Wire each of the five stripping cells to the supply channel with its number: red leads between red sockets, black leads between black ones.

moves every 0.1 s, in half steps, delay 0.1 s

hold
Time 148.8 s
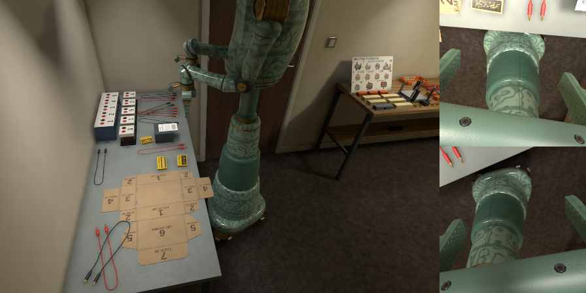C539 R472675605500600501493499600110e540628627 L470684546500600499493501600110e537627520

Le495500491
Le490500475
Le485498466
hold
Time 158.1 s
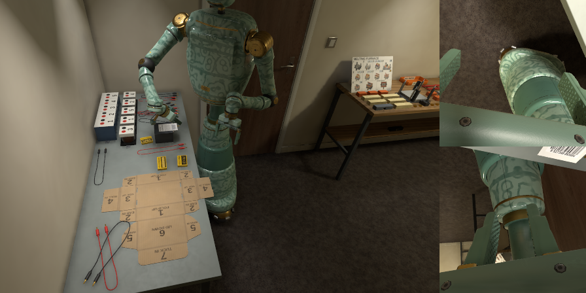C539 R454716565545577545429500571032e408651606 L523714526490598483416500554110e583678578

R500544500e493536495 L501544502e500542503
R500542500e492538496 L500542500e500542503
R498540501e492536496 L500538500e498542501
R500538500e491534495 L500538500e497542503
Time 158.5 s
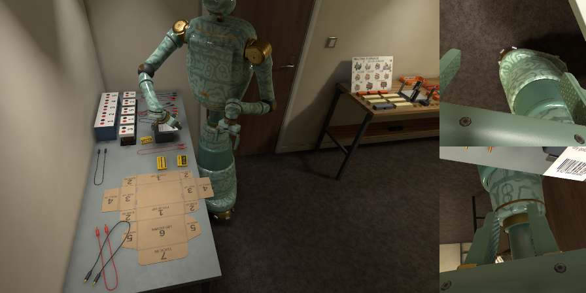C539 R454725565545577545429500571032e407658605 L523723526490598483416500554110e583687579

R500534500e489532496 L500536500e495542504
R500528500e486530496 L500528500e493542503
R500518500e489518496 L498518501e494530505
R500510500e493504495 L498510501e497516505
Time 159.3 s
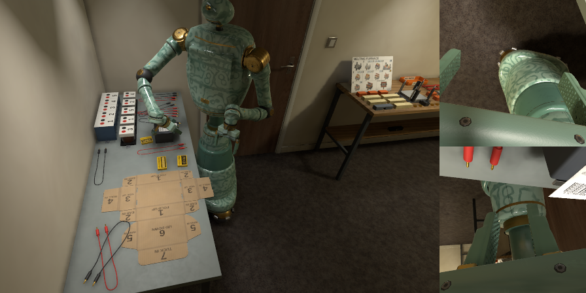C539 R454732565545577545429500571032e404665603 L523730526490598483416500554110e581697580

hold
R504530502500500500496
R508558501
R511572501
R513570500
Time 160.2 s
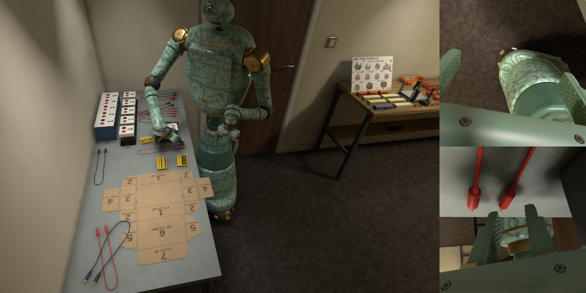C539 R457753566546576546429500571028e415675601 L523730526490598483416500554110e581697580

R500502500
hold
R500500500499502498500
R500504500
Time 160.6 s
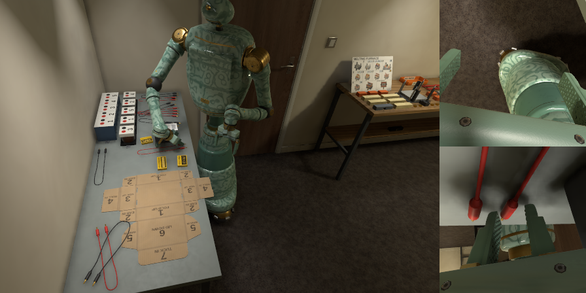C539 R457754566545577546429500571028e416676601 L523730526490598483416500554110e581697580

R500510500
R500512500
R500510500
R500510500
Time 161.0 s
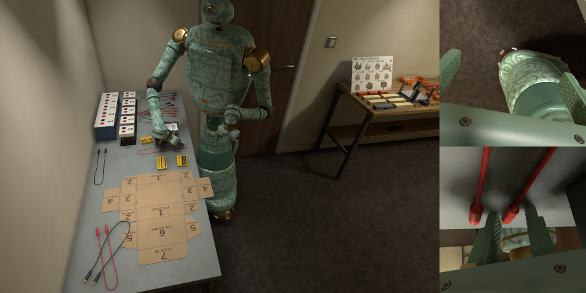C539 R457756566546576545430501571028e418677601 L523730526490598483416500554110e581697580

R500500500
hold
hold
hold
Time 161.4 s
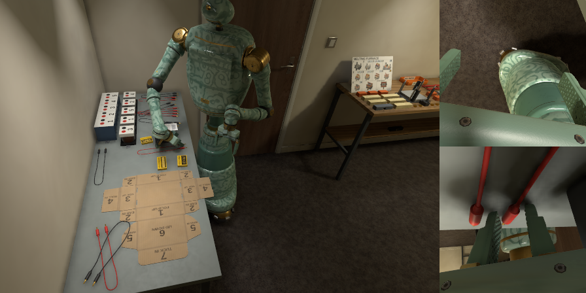C539 R457756565546576545430500571028e418677601 L523730526490598483416500554110e581697580

hold
hold
R500500500500500500472
hold
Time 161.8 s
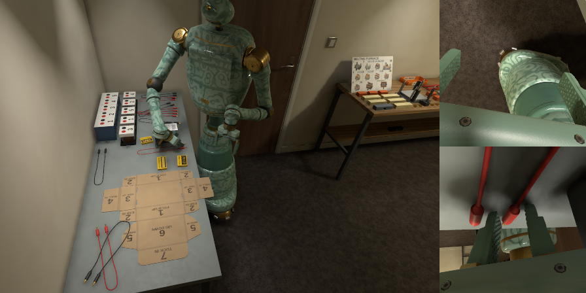C539 R457756565546576545430501571028e418677601 L523730526490598483416500554110e581697580

hold
R501500502
hold
hold
hold
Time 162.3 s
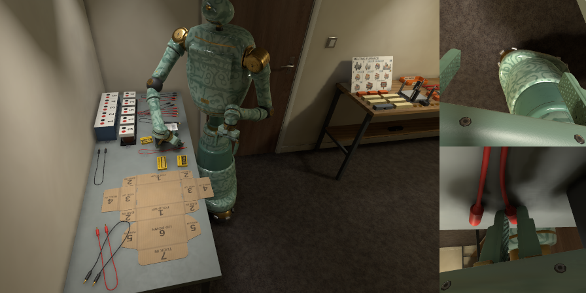C539 R457756566546576545430501571011e417677601 L523730526490598483416500554110e581697580

hold
hold
R498500501
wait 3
R500468503
R495436504500500503500
R476412502493504513500
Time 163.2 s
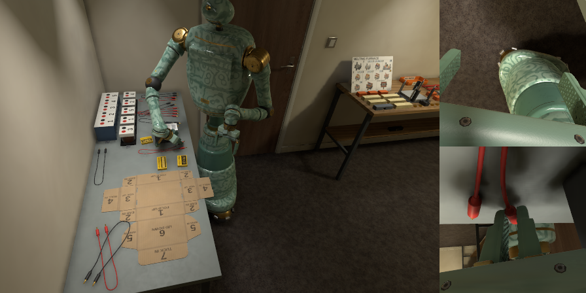C539 R457752566546577545430500571011e416676602 L523730526490598483416500554110e581697580

R454402501486508524500
R432410501481512536500
R416424504478514546500
R410434503475516551500
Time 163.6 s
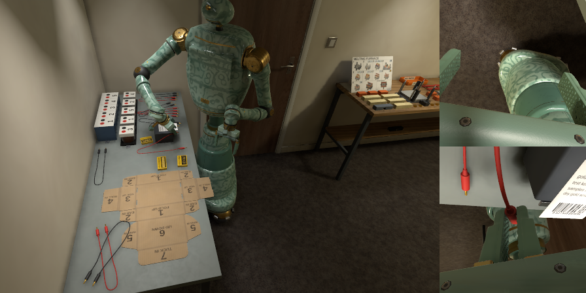C539 R444732566527591530437494577011e395660610 L523730526490598483416500554110e581697580

R409434502472516551500
R410434501472516551500
R408432500473516553500
R408432500473516553500e473452527
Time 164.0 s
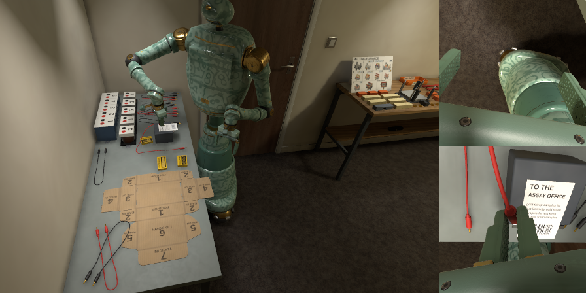C539 R427720566498599511448490585011e387650616 L523730526490598483416500554110e581697580

R409430502473516553500
R407428503473516553500
R404430503473516553500
R400456501473516550500
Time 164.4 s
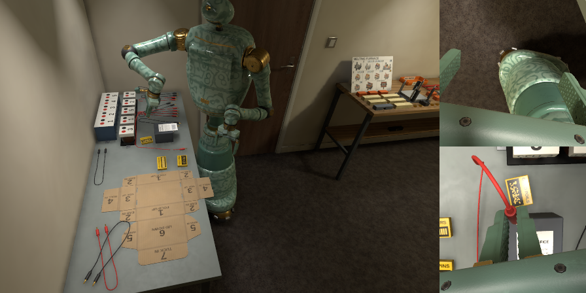C539 R407705567462592494463491592011e382640622 L523730526490598483416500554110e581698580

R396490502475514546500
R400536501482512538500
R408574500485508530500
R416596498489506524500
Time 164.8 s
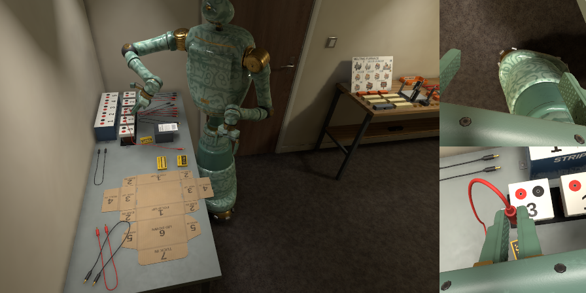C539 R387706567436575486474496597011e380640628 L523730526490598483416500554110e581697580

R425600499489506522500e514546499
R450582502491504515500e515536490
R476558502495500509500
R493532501
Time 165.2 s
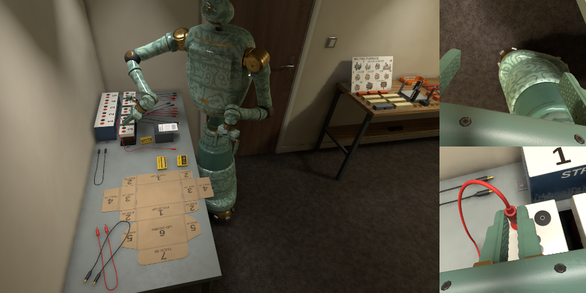C539 R373724566426565484479500598011e383649628 L523730526490598483416500554110e581697580

hold
hold
hold
R497508500
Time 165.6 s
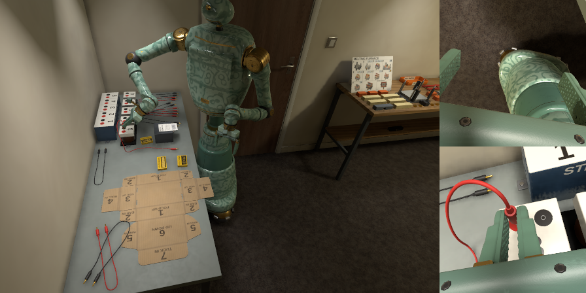C539 R373727566425564483478500598011e384651628 L523730526490598483416500554110e581697580

R493516498
R496516498
R499512498
R500510500
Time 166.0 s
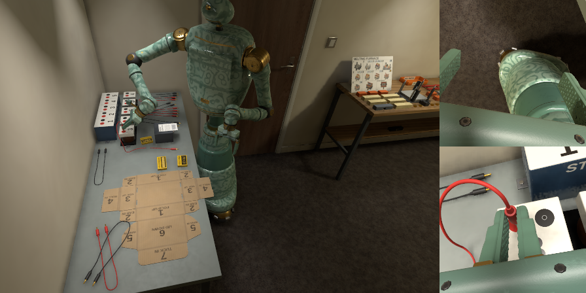C539 R372730566425564483478500598011e385652627 L523730526490598483416500554110e581697580

R501510502
R501506502
hold
hold
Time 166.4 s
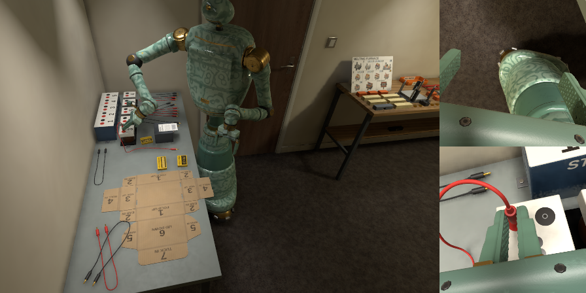C539 R372731566425564483478500598011e385653627 L523730526490598483416500554110e581697580

hold
R500516500
R500528500
R500532500
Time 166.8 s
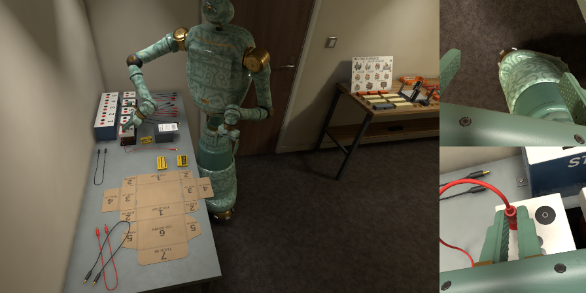C539 R372733566425564483478500598011e386654626 L523730526490598483416500554110e581697580

R498530501
R498532501
R501528502
R501514502
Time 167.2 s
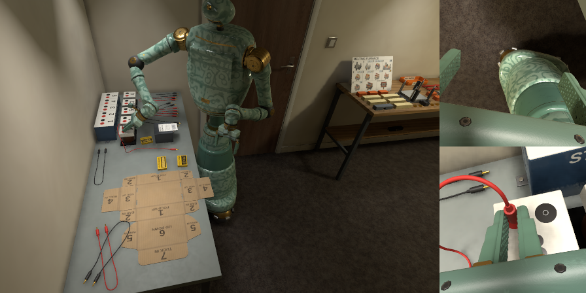C539 R372735566423561483478500598012e387656626 L523730526490598483416500554110e581697580

R501502502e497502513
R503498500
R503494500
hold
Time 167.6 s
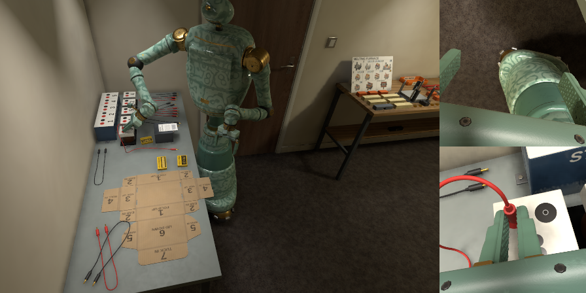C539 R372735566425564483478500598011e387657627 L523730526490598483416500554110e581697580

hold
R501498502
hold
hold
hold
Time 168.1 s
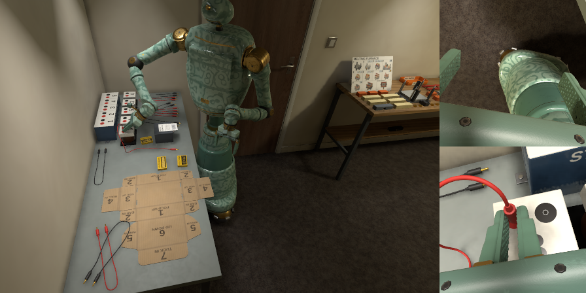C539 R372735566425564483478500598011e387657627 L523730526490598483416500554110e581697580

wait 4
R500498500500500500521
R501498502
R501496502
hold
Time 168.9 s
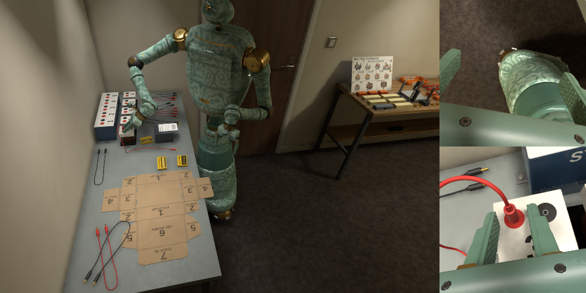C539 R372734566425564483478500597032e387656628 L523730526490598483416500554110e581697580

R502498499
R517490505
R542478510502500499500e503512516
R562464509504500489500e501510517
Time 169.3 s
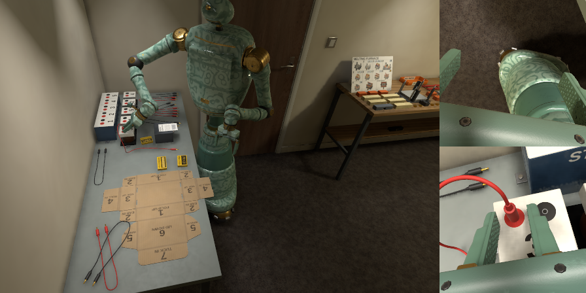C539 R373733566425564483478500598032e386656628 L523730526490598483416500554110e581697580

R574458502508502475500e497494505
R564462490519504464500
R546472481530504455500
R541486477535506451500
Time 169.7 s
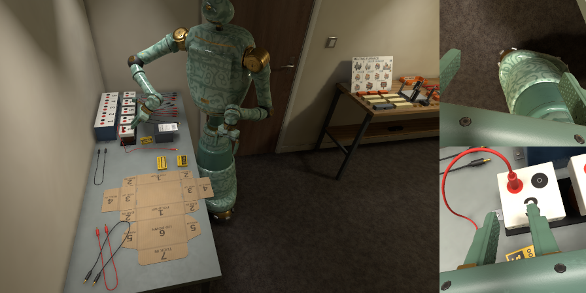C539 R387726567436576489479497598032e386656629 L523730526490598483416500554110e581697580

R546498481538508451500
R558510486538510451500
R569520490534514450500
R576524490525516449500
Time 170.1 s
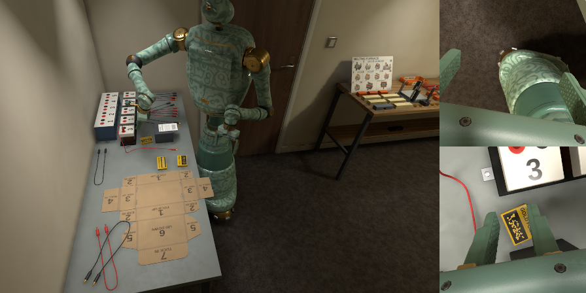C539 R396725563466593514479478595032e388653619 L523730526490598483416500554110e581697580

R581528489517516445500
R581528486506516441500
R579526483495516440500
R577524481488514440500
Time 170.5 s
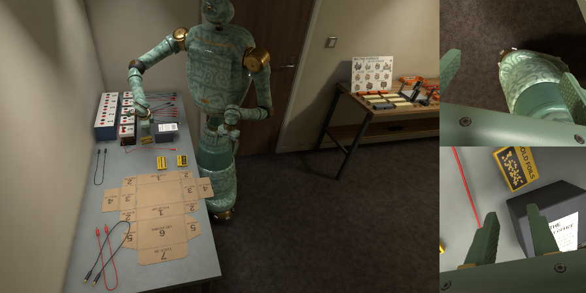C539 R413731560506596529480473594032e393657612 L523730526490598483416500554110e581697580

R575524481483510441500
R577532481483508441500
R583546479486506442500
R573550482491504451500
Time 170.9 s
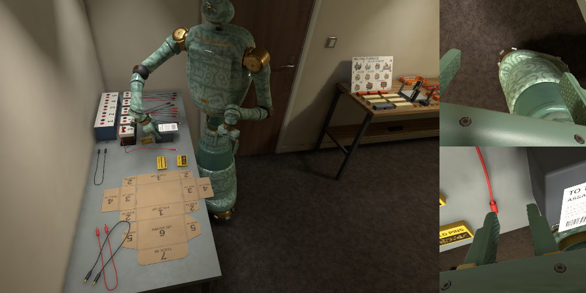C539 R429737556548586518480491597032e397666615 L523730526490598483416500554110e581697580

R554544487496502467500
R532530495499502483500
hold
R501502502500500500500
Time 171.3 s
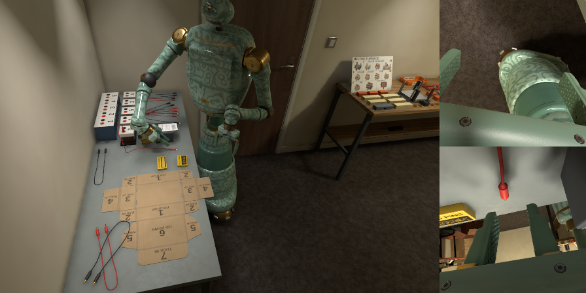C539 R441746553569571514480500598032e407675610 L523730526490598483416500554110e581697580

hold
R500500500500500500492
R510508497
R526524497
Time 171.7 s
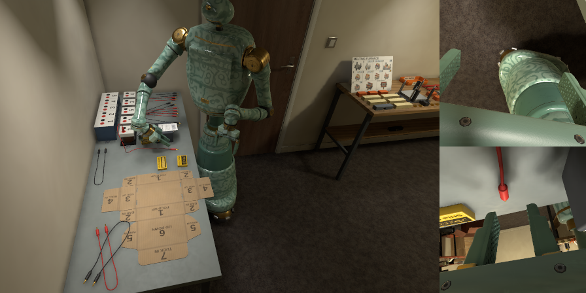C539 R441746553570570514480500598027e408675610 L523730526490598483416500554110e581697580

R532536498
R527542499
R517536499498500501500
R507526499
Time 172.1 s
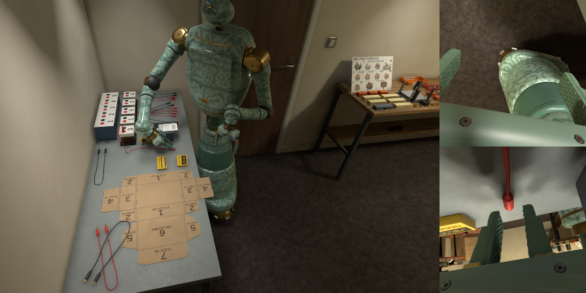C539 R446753553570570514480500598024e413678607 L523730526490598483416500554110e581697580

R502514499
hold
R500502500
hold
